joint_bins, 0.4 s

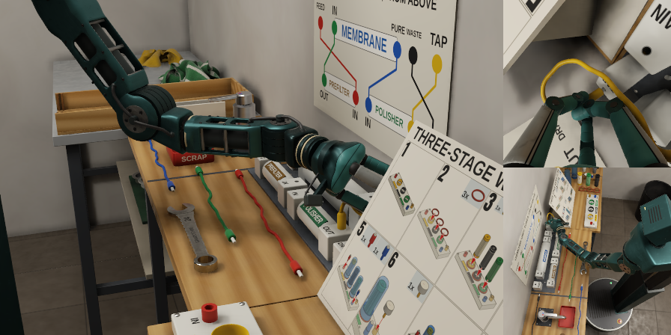R joints 49 29 62 -88 -33 -47, 478 -553 111, 56 -69 -46, 45 72 -53, 7, tips 0 -6 153, -14 -8 127, -12 7 153. Torso joints 658. Base. Camera -184 -1300 538, 44 83 -34, 88 -48 -3

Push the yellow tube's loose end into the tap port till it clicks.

128 134 102 99 126 163 13 128 128 128 128 128 128 128 128 128 128 128 128 128
